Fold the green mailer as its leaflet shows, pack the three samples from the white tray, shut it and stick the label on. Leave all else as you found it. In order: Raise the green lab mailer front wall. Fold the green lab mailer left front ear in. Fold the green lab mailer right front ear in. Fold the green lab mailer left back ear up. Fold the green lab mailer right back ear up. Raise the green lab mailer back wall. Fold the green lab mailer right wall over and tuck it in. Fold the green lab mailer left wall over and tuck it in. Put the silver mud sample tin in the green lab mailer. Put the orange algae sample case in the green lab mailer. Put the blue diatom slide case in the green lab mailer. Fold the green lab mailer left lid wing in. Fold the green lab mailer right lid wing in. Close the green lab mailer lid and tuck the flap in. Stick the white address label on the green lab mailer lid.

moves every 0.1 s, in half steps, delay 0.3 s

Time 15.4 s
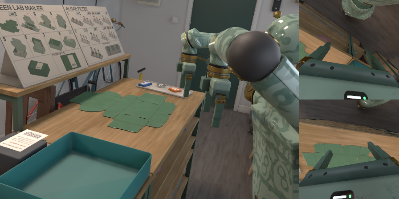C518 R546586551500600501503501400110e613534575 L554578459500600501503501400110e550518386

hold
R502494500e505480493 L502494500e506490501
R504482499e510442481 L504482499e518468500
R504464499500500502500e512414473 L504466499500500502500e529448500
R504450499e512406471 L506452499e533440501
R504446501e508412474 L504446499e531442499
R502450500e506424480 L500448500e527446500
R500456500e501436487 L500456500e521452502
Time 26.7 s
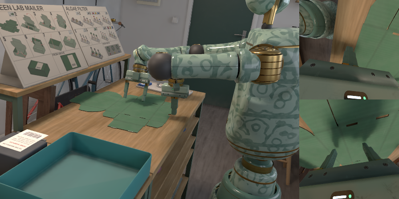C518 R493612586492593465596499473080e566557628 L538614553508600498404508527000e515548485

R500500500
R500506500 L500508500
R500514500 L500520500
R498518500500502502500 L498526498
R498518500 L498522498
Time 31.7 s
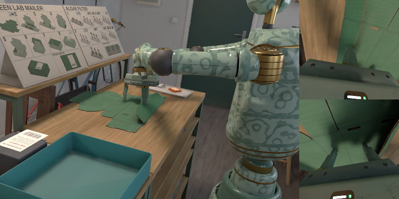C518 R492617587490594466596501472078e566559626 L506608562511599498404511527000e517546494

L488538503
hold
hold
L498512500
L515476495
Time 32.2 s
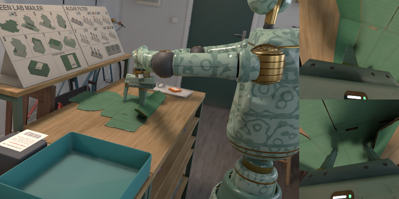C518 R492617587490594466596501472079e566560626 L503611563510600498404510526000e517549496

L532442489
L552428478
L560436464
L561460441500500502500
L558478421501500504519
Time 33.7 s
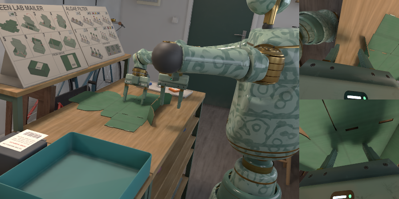C518 R492617587490594466596500472079e566559626 L530597530501600501404501526058e516536458

hold
L498502500
L496504501
hold
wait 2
L485530499500504502500
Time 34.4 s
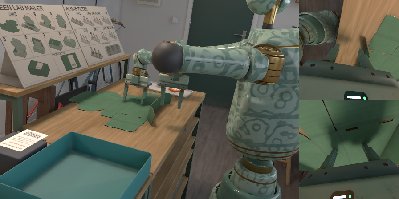C518 R492617587490594466596500472079e566559626 L531597529501600500404501526058e516536458

L475562497498506502500
L479582498
L487582499
L476558493
L454528486
L441508495502500500500
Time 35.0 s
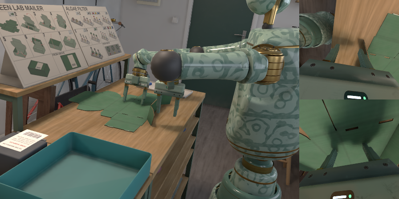C518 R492617587490594466596500472079e566559626 L527608529500600499404501529058e517543458

L438504508e501510504
L440502524e495508526
L443500537e492506539
L454500551
L473500561
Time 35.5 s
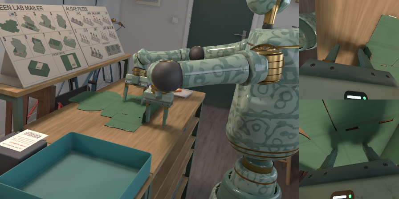C518 R492617587490594466596500472079e566559626 L516616528501600500404501529058e518549456

L494500565
L512500563
L518500551
R500512498 L515500540500500502492
R500504498 L509500523
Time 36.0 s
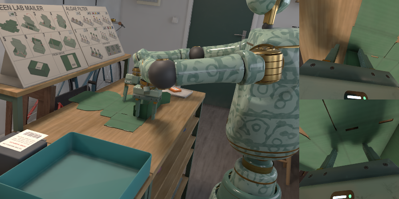C518 R492617587490594466596500472080e566559626 L507616541501600500404501529058e516550470

R502486502 L505500511500500500480
R513452511 L501500506
R526418525500500500494 L503500505500500500490
R541412528502500500500 L505498503500500500490
R554426523506500499488 L502500500500500500490
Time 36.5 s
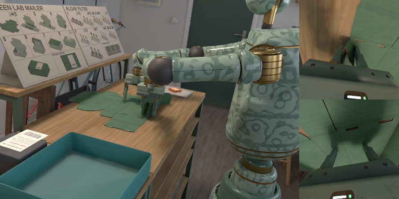C518 R492617587490594467596500472080e566559627 L510616550500600500404501529032e515551478

R576454512511500495500 L500500498500500500490
R597476505519500492495 L500500498500500500494
R611490500523500491500 L502500500500500500494
R612494498523502491500
R614496497523502491500
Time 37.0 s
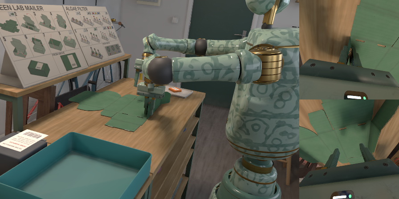C518 R507598592491596473596501471058e576548644 L510616551500600500404501529009e515550479

R612496498523500491500
R614496497523500491500
R606500497522502489500
R567532499515502493500
R528566498
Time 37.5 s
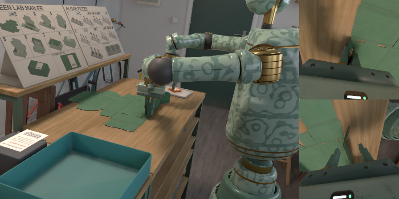C518 R532597592496599491595501470058e582542651 L511616551500600500404501529009e515551479

R506586499
R498582502
R488554519
R473524537
R457506538
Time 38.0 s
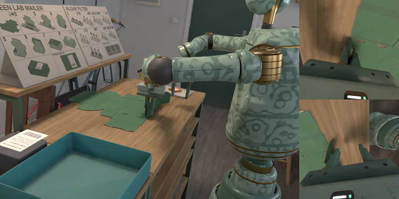C518 R547608592500600502595500469058e584545652 L511616551501600500404501529009e515551479

R445500529
R438500514
R435500502
R439498483 L500500500500502500500
R447498465 L502500500500502500495
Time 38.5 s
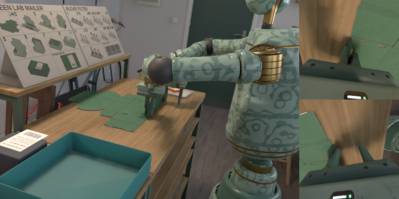C518 R538616599501600501595500470058e585550652 L511616551500600500404501528009e515551479

R460498448
R474498440
R488498447
R493500459500500500492
R492500475
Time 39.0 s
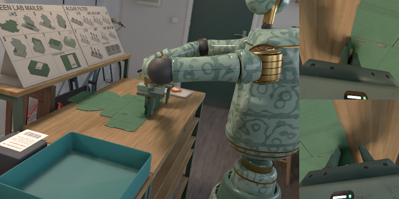C518 R523616591501600501595500469058e572550639 L510616551500600500404500528009e515550479

R492500490
R493498497
hold
hold
hold
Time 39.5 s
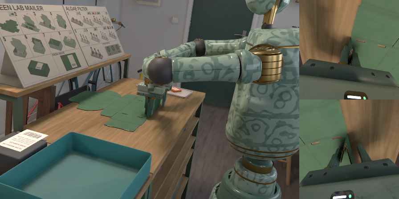C518 R520616584501600502595500469050e569551634 L511616551500600500404500529009e515551479

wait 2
R510500492500500500484 L508500492500502500500
R523500483500500500476 L519498484
R537498471500502500500 L532498470500504500500
R543498464500504500500 L537498465500504498500
R538498467500504500500 L534500468
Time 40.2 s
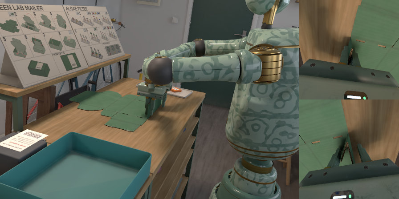C518 R521616583501600501595500469036e569551635 L512616550500600500404500529008e515550478

R528500477500504500500 L526500478500502498500
R516500488 L516500488
hold
hold
hold
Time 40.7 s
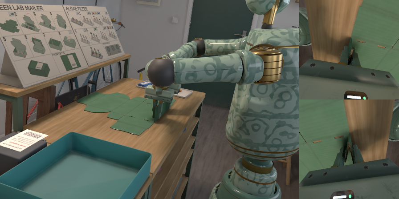C518 R530616576500600502594500466026e568550634 L519616543500600500405500532008e515550471

hold
hold
L502498500
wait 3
R506498507500504500500 L496498499500502500500
R513498520500506500510 L488498492502504502528
R513498540 L478498476
R515498556500502500512 L472498455500500500538
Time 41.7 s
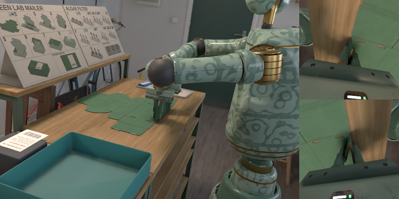C518 R530616576500600502594500466026e569550635 L520616542501600500405501533008e515550471

R521494567500504500500 L472494437500498500500
R525488568502508500503 L475488432500494500503
R513484559502520500500 L472484449498480500500
R494486546502532500500 L465486471498468500500
R482490537502538502500 L462490486498462502500
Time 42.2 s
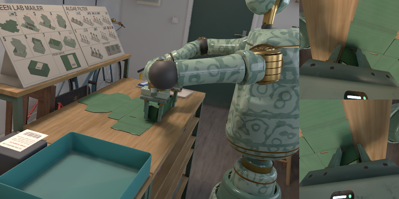C518 R534615587500600501593500463048e576549643 L514615534500600500406500534048e517550462

R478490531504538501495 L463490492498462502495
R475488528504538501500 L466488493498462502500
R475488526502538502494 L466490495498462502494
R472490521502538502500 L467492497498462502500
R471492515502538502494 L467492499498462502494
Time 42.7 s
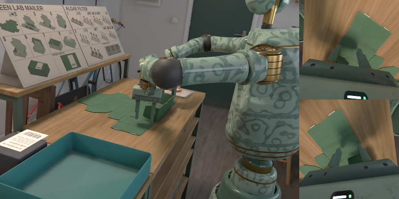C518 R532611600500600504577502436046e581544649 L504612525499600499400499504046e518545455

R470496505500538500500 L467496499498462502500
R469498497496538501495 L467498501498462502495
R464502487494538501500 L468500503499464504500
R461504480492538500495 L468502505499462504496
R459506472492538500500 L468506505498462502500
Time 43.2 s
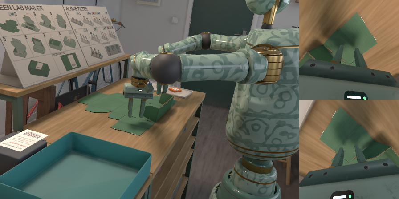C518 R524610604501600504550503414029e577542646 L495610525498600498405497469029e517543458

R459506470492536502496 L469506507498462502495
R457506471492536502500 L469506509498462502500
R457506471490538502495 L469508509499462504496
R456506469490538502500 L471508507499464504500
R456506469492538502496 L471508507498462502495
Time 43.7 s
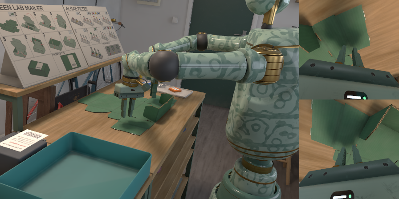C518 R513611598501600497518497402020e570543638 L486611526497600495421495438020e515543464

R456504469492538502500 L471506508498462502500
R457504471492536502497 L471506508498464502497
R457506473492536502500 L473506506499466504500
R462506476492532502494 L475506506499468504494
R476504483494522501500 L482504504500478502500
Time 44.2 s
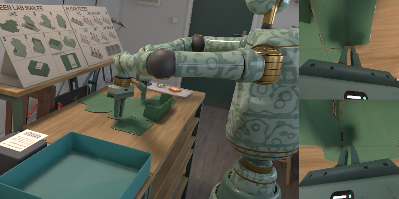C518 R501613590497599489483489402006e564546628 L478614528497600493447493415006e515543471

R488500492 L493502504500488500500
R498498498500502500500
hold
hold
R502508502 L500508500
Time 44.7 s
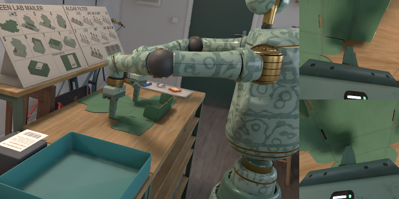C518 R494614585495599485464484408000e562547623 L473615529498600492466492406000e514544475

R503516503 L500518502
R503522505 L501524504
R503520503498500500500 L501522504
R502512502
hold
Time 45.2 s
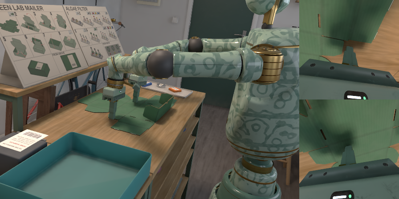C518 R494616586495599486464485408000e562549623 L473618530498600492466491406000e515546476

hold
R502512500 L504508507
R502516500 L505504513
L506504517
R502516500 L506504517
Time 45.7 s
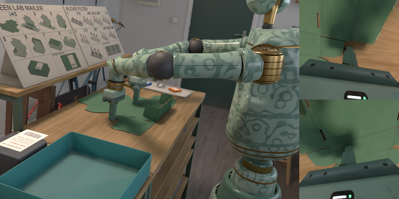C518 R495618586494599485464484408000e562549623 L473619530497600492466491406000e515546477

hold
hold
L504496507
L504488509
L502478510
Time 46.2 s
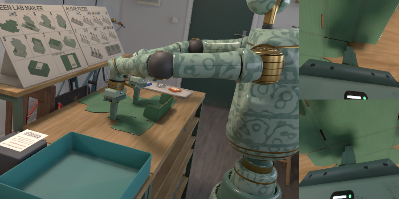C518 R495618586494599485464484408000e562550623 L474619532497600491466490406000e515546479

L505470513
L506466519
L510464525
L511466532
L515472538
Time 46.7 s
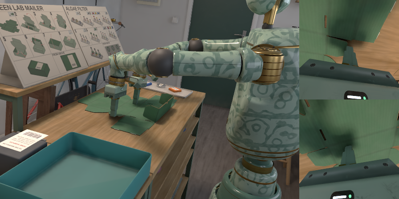C518 R495618586494599485464484408000e562549623 L474614533497600491466490406000e514544478

L515480542
L516488546
L517496548506500499500
L515498542510500498500
L515502538515500495500
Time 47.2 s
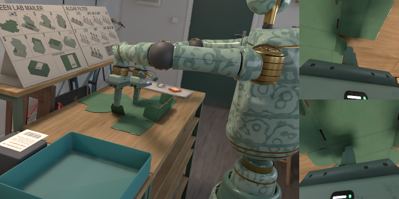C518 R495618586494599485464484408000e562550623 L477605540498600491466491406000e514539482

L515508538521500491500
L512516536526500490500
L512522534530500489500
L511528530528500490500
L510534526525500490500
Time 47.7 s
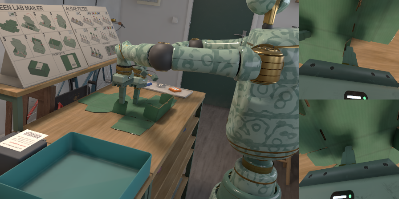C518 R495618586494599485464484408000e562549623 L482607552503600506466507406000e515542485

L509538521517500494500
L505536515511500495500
L502524510
L501506504
L497472495493500504500
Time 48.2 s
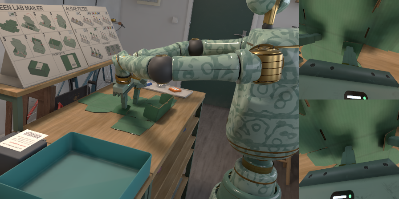C518 R495618586494599485464484408000e562549623 L484615557509597524467526409000e515550482

L492444483485500505500
L491438467479500509500e493442495
R503514503502500498500 L496456456476498512532
R508496519503500497500 L521482465482498518500
R517478539509500496500 L551506479491498525540
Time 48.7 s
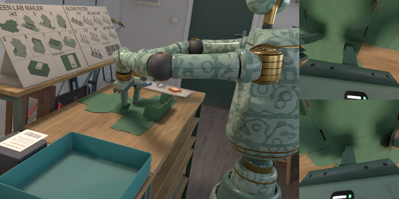C518 R495618586494599485464484408000e562549623 L483608555506598517466518408000e515545482

R527478568515500495500 L571520488496500528536
R535486584519500492500 L574526492497500525540
R539496594521500491500e521476540 L552544495498500517537
R537502594521498491500 L528560498498500509521
R532508581519500492500 L510556500
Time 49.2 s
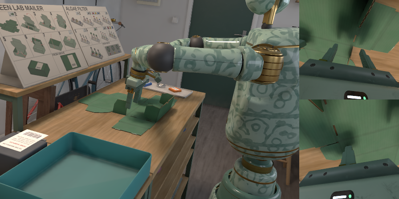C518 R500614598498600494463494407000e565545630 L495608549485599508466502406089e514539474

R527518566517500492500 L506540499500500500500
R516522537 L502520500
R505524515 L502520498
R498518502
hold
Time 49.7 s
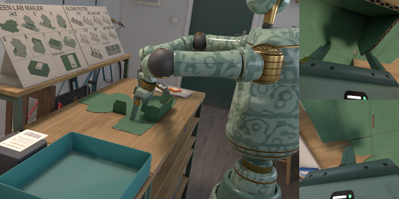C518 R507617617504600509464509407000e569543637 L499618549480598508466500406109e515544475

hold
R501504504
R502498508
R504502509
R501508504
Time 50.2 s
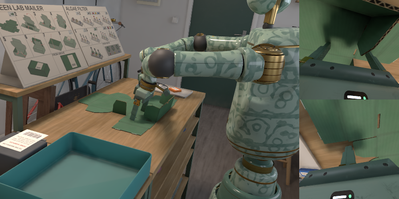C518 R507618617504600509464510407000e570544637 L499618549480598508466500406109e515544475

hold
hold
R496504493
R495502487 L502522498
R492502481
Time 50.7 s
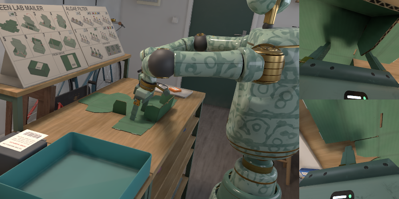C518 R508618619504600509464510407000e570544638 L499618549480598508466500406109e515544475

R493500485
R495502489
R497500497
R497494497
R497484495
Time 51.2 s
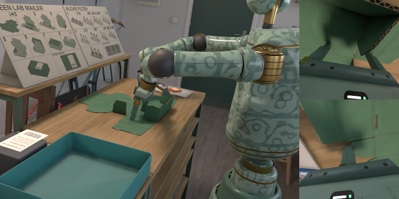C518 R507618616504599509464510407000e569544636 L499618549480598508466500406109e515544475

R496476493
R496472491
R493468485
R491466479
R488466472
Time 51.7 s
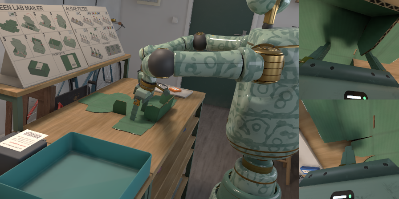C518 R507614615504599509464510407000e569542636 L499618549480598508466500406109e515544475

R486470466
R485478462
R483486459
R482494455494500501500
R483498459491500504500
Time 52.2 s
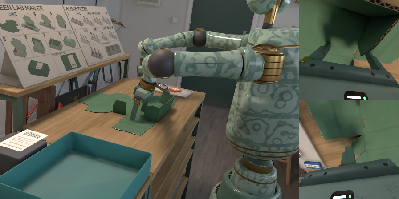C518 R505606610504599510464511407000e567538634 L499618549480598508466500406109e515544475

R485502460485500505500
R485508462479500509500
R484516463474500510500
R484522467472500510500
R487528470472500510500
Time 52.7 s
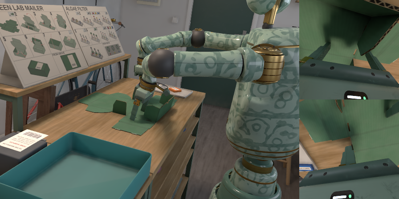C518 R501605599500600499464500407000e564539629 L499618549480598508466500406109e515544475

R490532474475502510500
R491538479483502508500
R493538485489500505500
R494526493
R498508500
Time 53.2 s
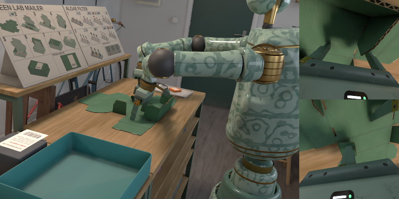C518 R498612592493597479464477409000e567546632 L499618549480598508466500406109e515544475

R502472508508500498500
R504440518515500495500e492446502
R507428533523500491500
R503434549528500490500
R475456555528500496500
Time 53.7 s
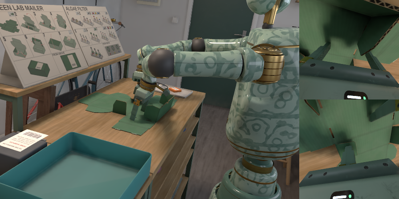C518 R498610592493598480464479409000e567545632 L499618549480598508466500406109e515544475

R446482553524500505500
R442514542518500506500
R454540531513500503500
R473564516506500501500
R489574507502500498500
